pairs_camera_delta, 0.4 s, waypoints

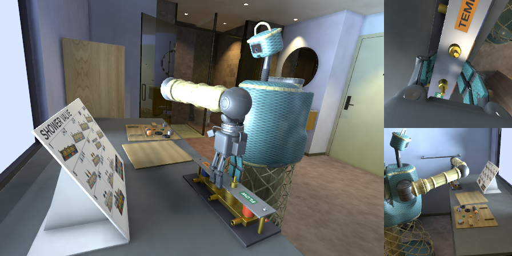R 104 153 586, -8 96 26, 88 -5 46, 57. Base. Camera 364, 9 -96 -25

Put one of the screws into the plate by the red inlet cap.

position x=-23 y=-4 z=+3 rotation rx=-0.7 ry=+4.3 rz=+1.7 grip=-8 | base forward=+0 left=+0 turn_left=-0.1
